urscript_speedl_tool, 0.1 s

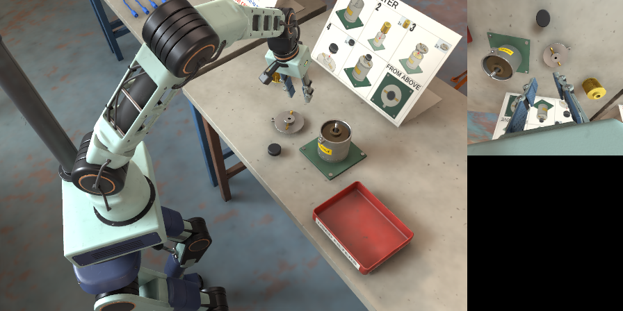R 100 830 823, 21 96 16, -84 9 54, 42. Base. Camera 995, -8 80 59, 99 10 0

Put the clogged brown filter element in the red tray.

speedl(in_tool([0.029, -0.194, -0.066, 0.06, -0.48, 0.55]), a=5)
rq_move(177)
set_base([0.000, 0.000, 0.00])
